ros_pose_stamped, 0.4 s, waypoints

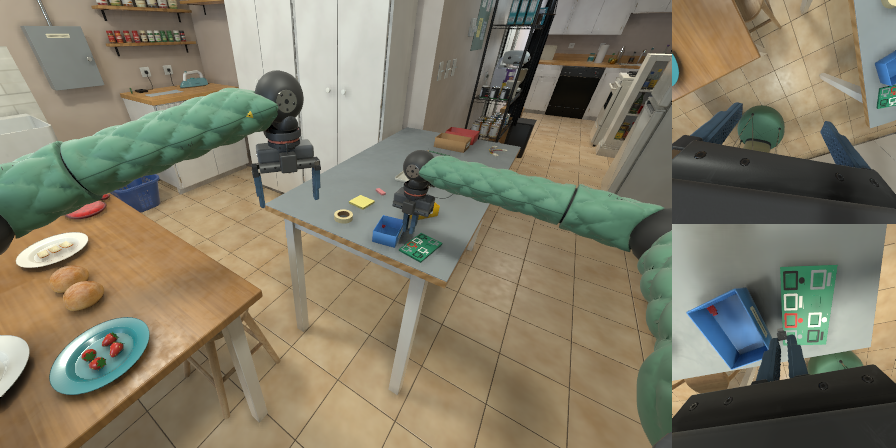R 789 -472 73, 1 -1 -100, -79 -61 0, 11. L 721 -101 280, 0 0 -100, 0 -100 0, 110. Camera 149 -31 590, 79 -25 -56, -30 -95 0
right_pose: {position: {x: 0.7889, y: -0.4723, z: 0.0731}, orientation: {x: 0.898, y: -0.439, z: 0.005, w: 0.001}}
right_gripper: {position: 0.0112}
left_pose: {position: {x: 0.7214, y: -0.1015, z: 0.2800}, orientation: {x: -1.000, y: 0.000, z: 0.001, w: 0.001}}
left_gripper: {position: 0.1100}

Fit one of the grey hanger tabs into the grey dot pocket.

right_pose: {position: {x: 0.7646, y: -0.4506, z: 0.0342}, orientation: {x: 0.852, y: -0.523, z: -0.001, w: 0.000}}
right_gripper: {position: 0.0090}
left_pose: {position: {x: 0.7218, y: -0.1020, z: 0.2795}, orientation: {x: -1.000, y: 0.000, z: 0.000, w: 0.001}}
